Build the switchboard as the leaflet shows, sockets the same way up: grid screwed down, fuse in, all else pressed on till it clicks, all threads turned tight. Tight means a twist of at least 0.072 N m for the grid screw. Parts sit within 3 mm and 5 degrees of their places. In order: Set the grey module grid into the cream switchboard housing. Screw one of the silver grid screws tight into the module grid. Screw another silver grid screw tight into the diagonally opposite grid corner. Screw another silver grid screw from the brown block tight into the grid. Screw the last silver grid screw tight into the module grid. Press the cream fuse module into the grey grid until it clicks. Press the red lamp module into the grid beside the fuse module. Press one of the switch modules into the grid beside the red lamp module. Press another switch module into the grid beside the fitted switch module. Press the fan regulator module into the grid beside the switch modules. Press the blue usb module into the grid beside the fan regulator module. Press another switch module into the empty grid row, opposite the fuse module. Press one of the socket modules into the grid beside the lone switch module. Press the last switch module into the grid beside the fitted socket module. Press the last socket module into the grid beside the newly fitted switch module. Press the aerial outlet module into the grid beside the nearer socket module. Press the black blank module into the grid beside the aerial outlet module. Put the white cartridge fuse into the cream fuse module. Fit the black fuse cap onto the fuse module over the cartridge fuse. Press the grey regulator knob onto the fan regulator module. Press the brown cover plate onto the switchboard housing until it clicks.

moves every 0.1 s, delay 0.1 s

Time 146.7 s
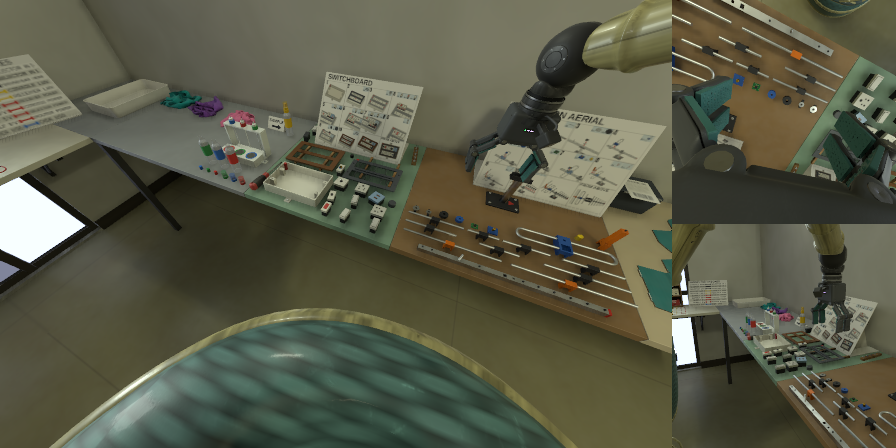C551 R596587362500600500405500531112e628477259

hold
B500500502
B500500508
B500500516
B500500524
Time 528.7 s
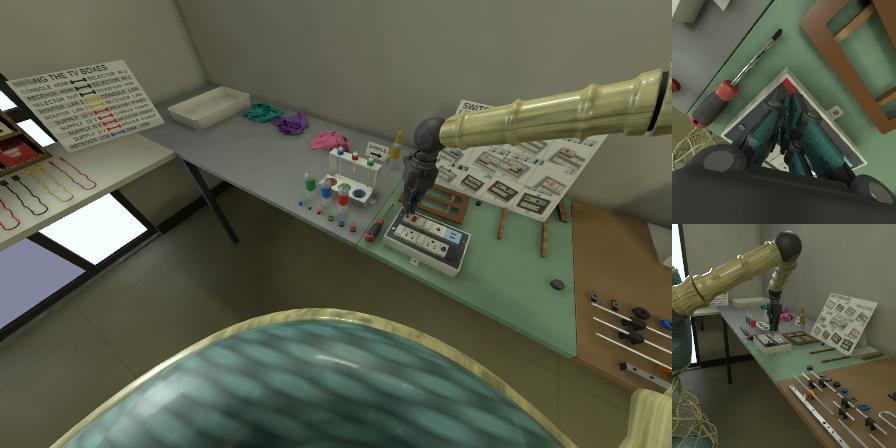C551 R559632377499600492600500496004e634520305

hold
R499501500
hold
R500502499
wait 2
R499501499
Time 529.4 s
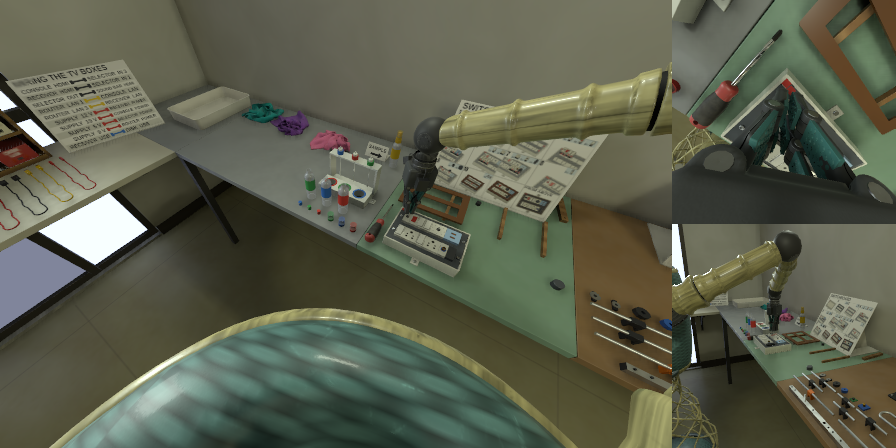C551 R559632377500600492600500496004e634520305

R499500499
hold
R499501500
R499501499
R500501499
R501501500
hold
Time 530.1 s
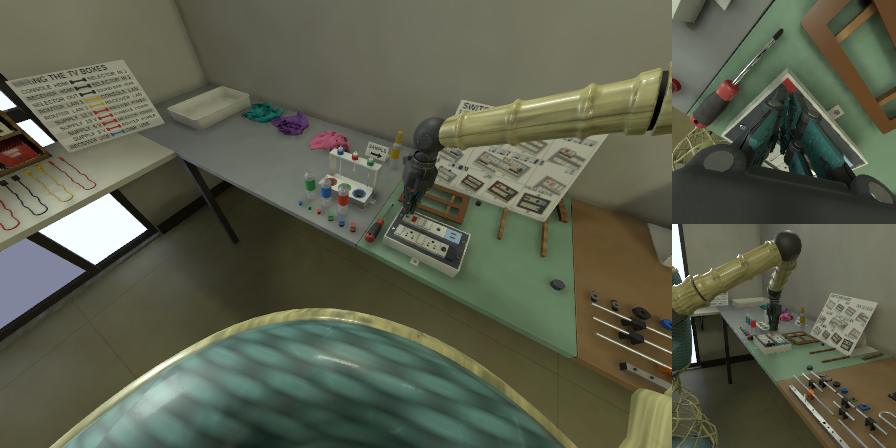C551 R559632377499600492600500496004e634520305

R501501501
R500501502
R499501501
R498501500
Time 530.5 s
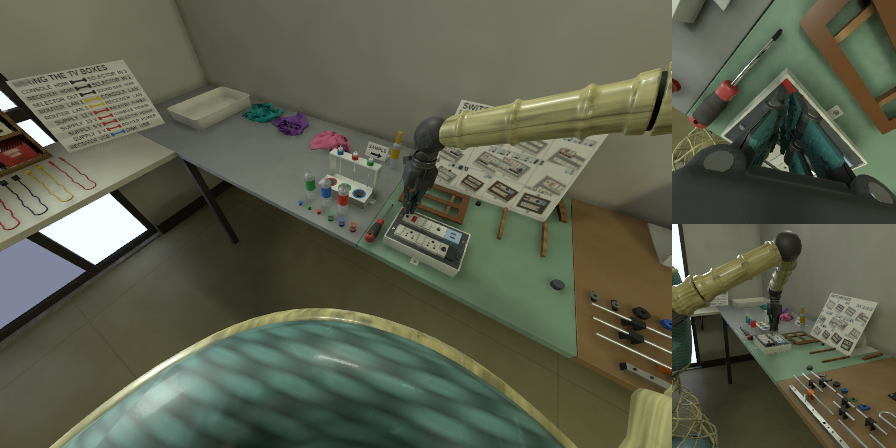C551 R559632377500600492600500496004e633520305

R499501500
hold
hold
R500500500
hold
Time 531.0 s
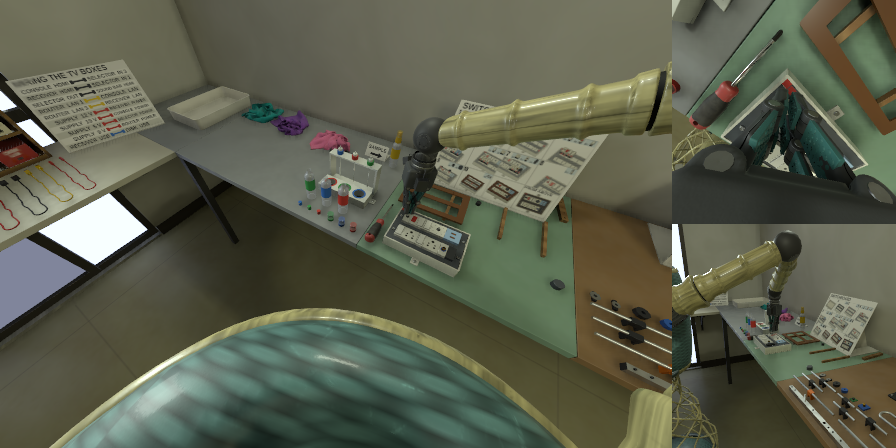C551 R558633377499600492600500496004e633520305

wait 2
R500503499
R500505500
R500507500
R500507500
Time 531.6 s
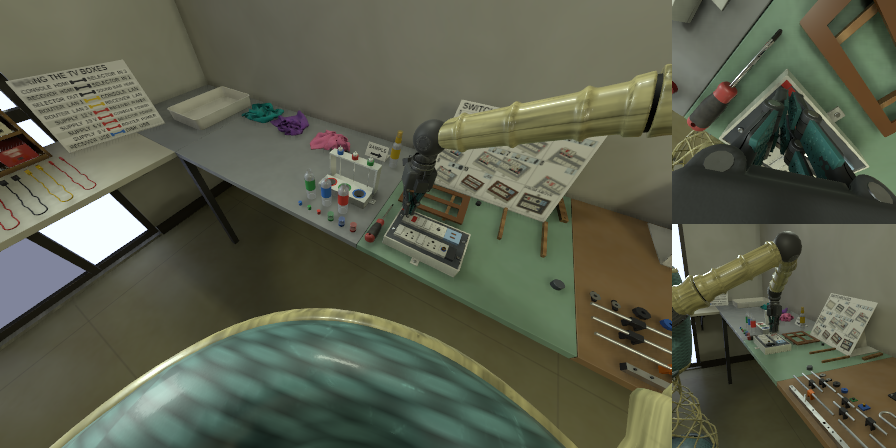C551 R559635377499600492600500496004e633521306

hold
hold
hold
R499500500500500500521
hold
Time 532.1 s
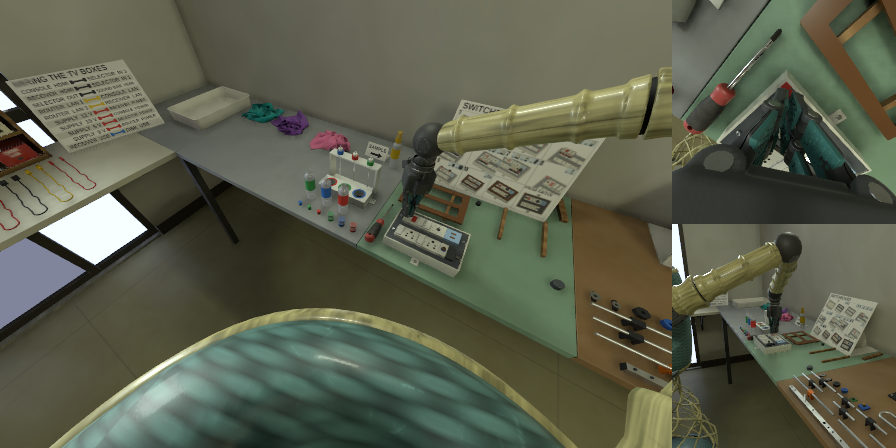C551 R559636377499600492600500496004e633521306

hold
hold
hold
hold
R500497500
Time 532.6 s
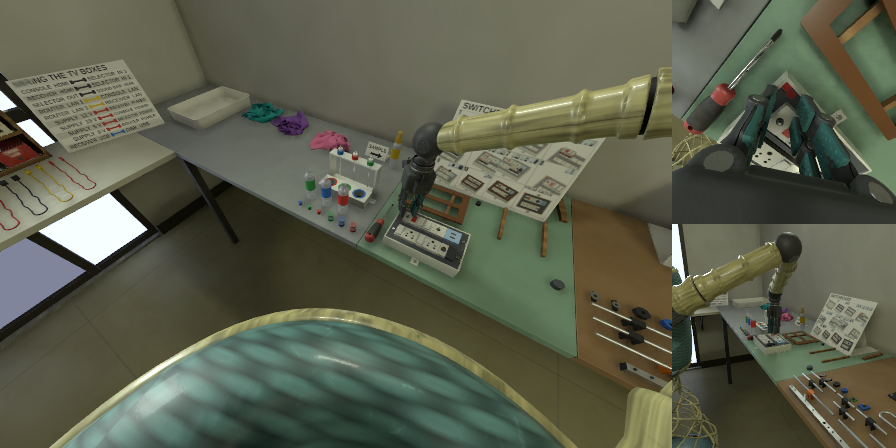C551 R558636377499600492600500496027e633521306

R500492499
R504490500500501500500
R512492503500503499500e507500493
R523496506500505499500
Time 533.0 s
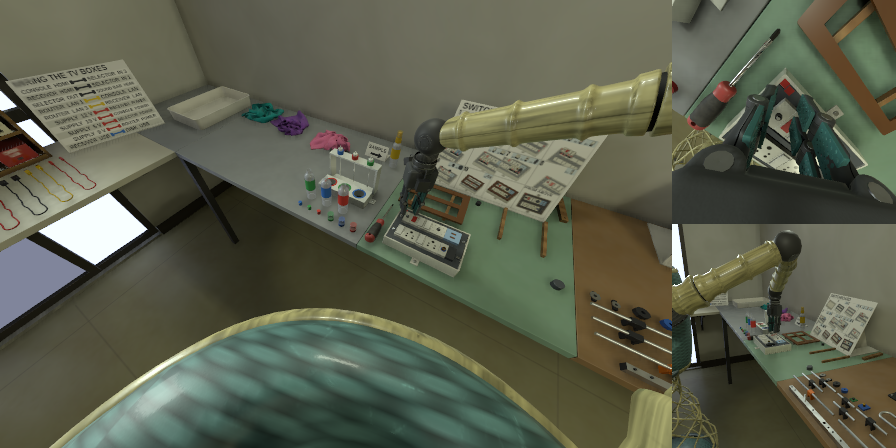C551 R561632378500600492600500494027e635520304

R535501508501507500500
R545503510502509500500
R551504512502511500500e521507482
R555504514501512500500e521510483
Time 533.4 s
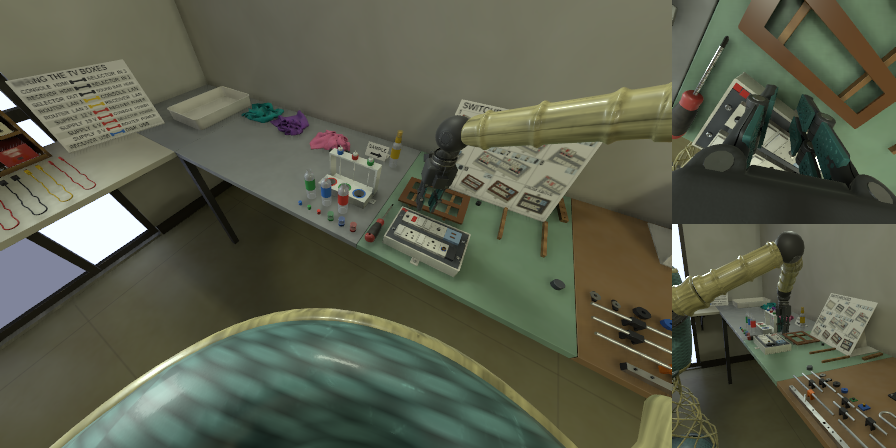C551 R579633382499600494598500481027e642522298

R556505513501512499500e519510484
R556504513502512499500e517508484
R555504513502512499500e515508486
R555504513502511498500e513509488
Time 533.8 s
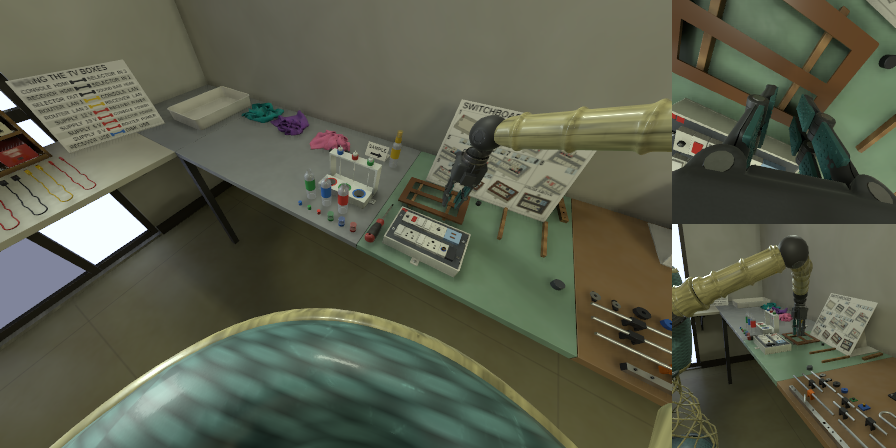C551 R603635388498600496593501464027e650527291

R555505513502511498500e511508490
R549504512502511499500e509508493
R542503510502509499500e507507495
R530505507501506498500e505507497
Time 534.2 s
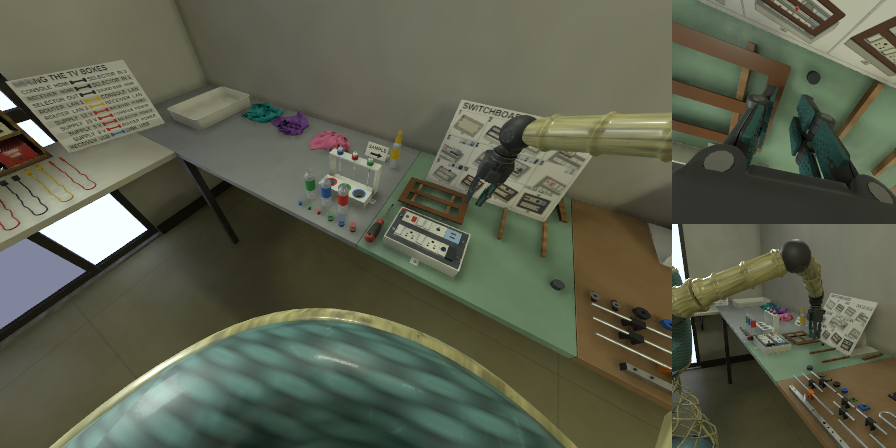C551 R625637392499600499586501450027e654531287

R518509505501504499500
R507511503
R502511501500501499500
R499508500
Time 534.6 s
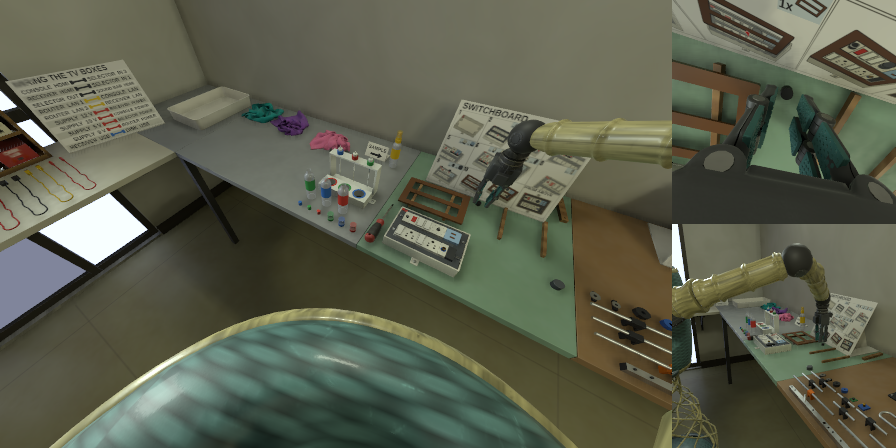C551 R630642394500600499584500446027e655534288

hold
hold
hold
hold
hold
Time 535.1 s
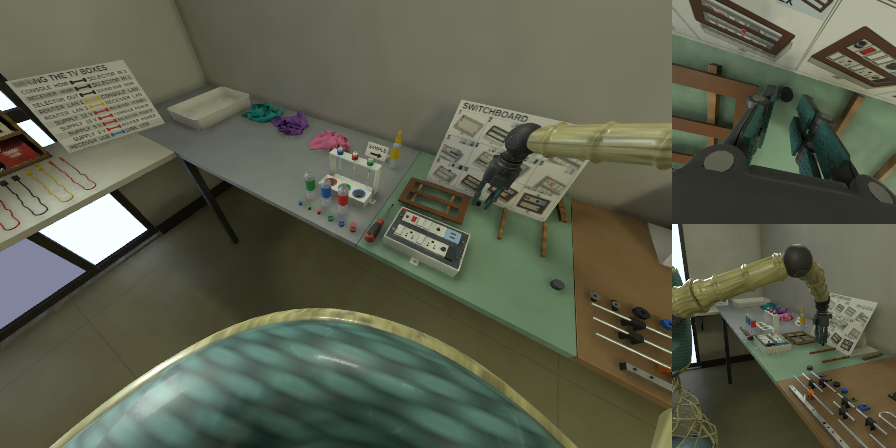C551 R630643394500600499584500446027e655534288

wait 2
R499503500
R498508500
R499510499
R499509499
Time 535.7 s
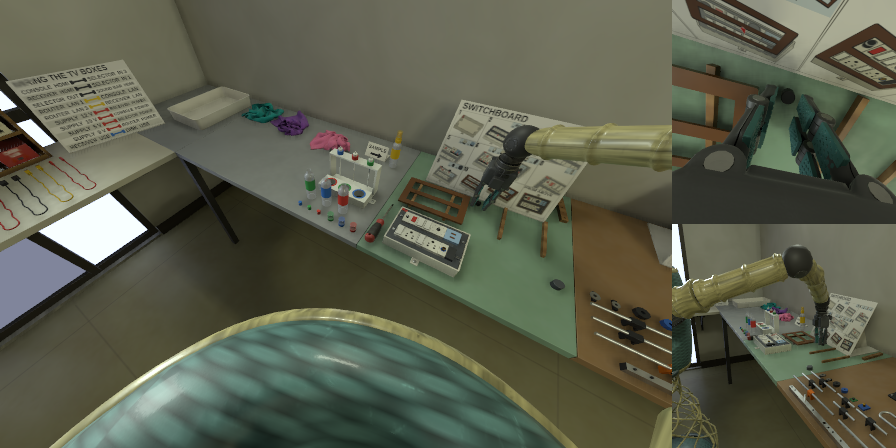C551 R630646394500600499584500446027e655535289

hold
R499501500
hold
hold
R500500500500500500473
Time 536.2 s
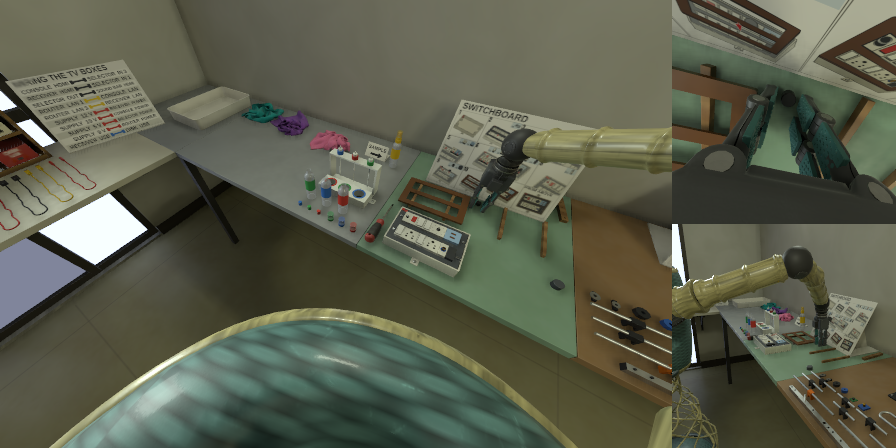C551 R629647394500600499584500446027e655535289

hold
hold
hold
hold
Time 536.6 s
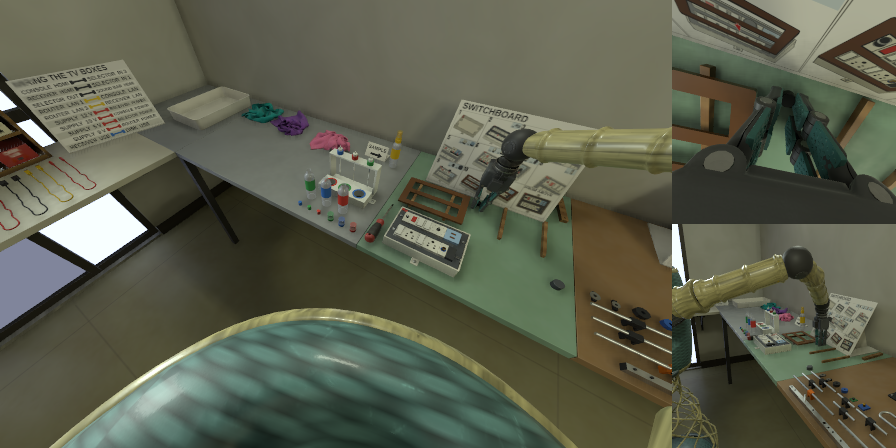C551 R630647394500600499584500446016e655535289

hold
R499497500
R499491500
R495484498500503500500
R488478496500507500500
R475478493500514500500e494482497
